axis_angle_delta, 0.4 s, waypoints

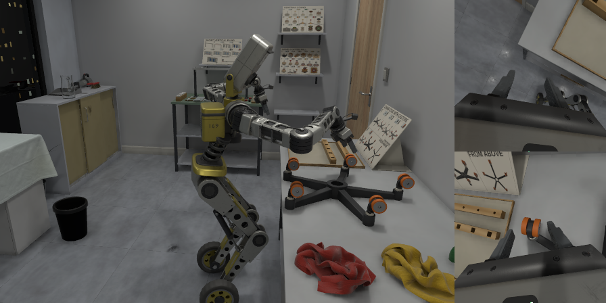R 553 -217 149, 58 15 -80, 16 -99 -7, 68. L 316 467 182, 37 0 -93, 0 -100 0, 62. Base. Camera -201 -1703 634, 12 94 -31, 99 -12 0

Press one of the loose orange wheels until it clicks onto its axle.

right position: -0.5 1.5 -2.2; rotation: -0.17 0.28 -0.94 23.3
left position: 0.0 0.0 0.0
base: 0.0 0.0 0.0
